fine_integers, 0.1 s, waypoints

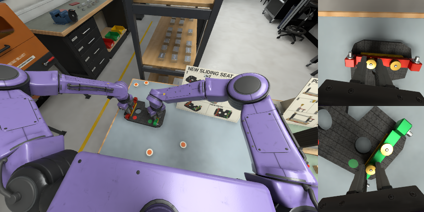R 419 74 54, 1 0 -100, 62 -78 0, 24. L 439 263 53, 0 0 -100, 98 -21 0, 23. Base. Head 9 58. Camera 119 11 676, 52 8 -85, 16 -99 0
41921,7364,5376,29646,10388,107,2354,43881,26281,5304,24409,19716,-33,2340,0,0,0,1571,10137

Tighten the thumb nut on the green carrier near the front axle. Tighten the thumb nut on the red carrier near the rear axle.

41859,7395,5396,31376,-2537,-19,39,43876,26243,5382,30311,8010,77,0,-1,1,-3,1536,10117
